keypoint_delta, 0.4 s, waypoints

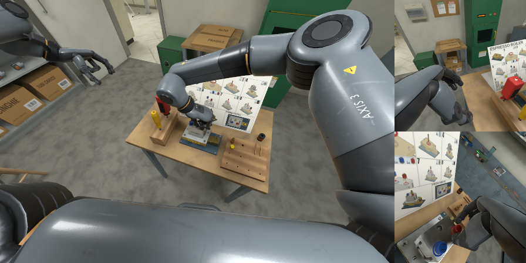R 21 460 345, -1 100 0, 100 1 -3, 11, tips 16 27 123, 25 66 125, 6 44 74, -13 40 66. L -383 320 493, 48 87 -15, -30 0 -96, 61, tips 17 -8 124, 27 -85 125, 6 -86 124, -13 -40 67. Base. Head 5 56. Camera 1433, 0 83 56, 100 0 0

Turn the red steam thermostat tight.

R503499502513500479488500519t500500500i500499500m500500500r500500501 L500500500499500496502500504t500500500i500500500r500499499 B500500500
